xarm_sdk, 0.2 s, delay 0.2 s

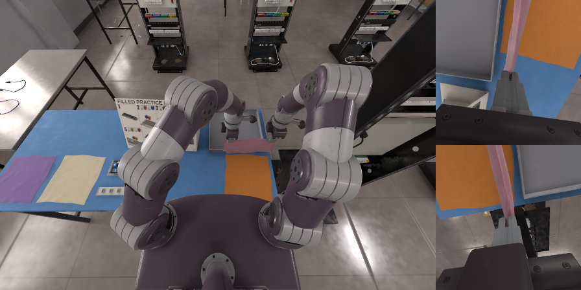R 433 -258 208, -1 0 -100, 100 0 -1, 3. L 434 -61 207, 1 0 -100, -100 1 -1, 2. Base. Camera 11 -2 854, 52 0 -85, 0 -100 0
right.set_servo_cartesian([433.4, -257.6, 207.6, -179.5, -0.1, 90.1])
right.set_gripper_position(27)
left.set_servo_cartesian([433.9, -61.3, 207.2, -179.6, 0.2, -90.3])
left.set_gripper_position(22)
base.move(0.0, 0.0, 0.0)

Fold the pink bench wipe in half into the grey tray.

right.set_servo_cartesian([439.4, -255.6, 207.5, -182.2, -0.1, 90.1])
right.set_gripper_position(12)
left.set_servo_cartesian([439.9, -59.3, 207.2, -176.9, 0.3, -90.3])
base.move(-0.1, 0.3, 0.0)
